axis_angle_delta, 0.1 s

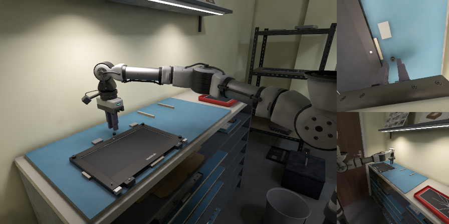R 904 47 51, 0 0 -100, 99 -12 0, 22. Base. Camera 345 513 376, 49 -79 -36, -85 -52 -2

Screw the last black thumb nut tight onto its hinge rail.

position: 0.0 0.0 -1.8; rotation: 0.48 0.66 -0.57 0.1
base: 0.0 0.0 0.0
